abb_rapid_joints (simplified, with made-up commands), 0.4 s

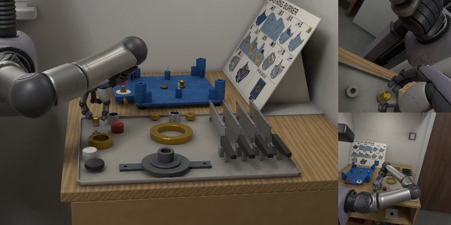R joints 122 74 72 123 -39 -102 -95, 284 -186 33, -1 0 -100, -86 51 1, 28, tips 12 19 104, 20 60 105, 5 60 105, -8 34 56. Torso joints 612. Base. Camera 290 -1520 549, 12 93 -36, 99 -13 2
MoveAbsJ [121.7,74.3,72.1,123.2,-38.7,-101.6,-94.7], v10, fine, tool0;
g_MoveTo 28.4;
Set_thumb [12.3,18.9,104.5];
Set_index [19.8,59.8,105.5];
Set_middle [5.3,60.0,105.0];
Set_ring [-8.3,33.6,55.5];
Set_torso [612.3];
Set_base [0.0,0.0,0.0];

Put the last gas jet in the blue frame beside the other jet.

MoveAbsJ [121.2,74.6,71.5,123.6,-39.6,-100.9,-95.1], v20, fine, tool0;
Set_thumb [13.0,18.4,105.2];
Set_middle [5.3,60.6,105.7];
Set_ring [-8.3,33.6,54.9];
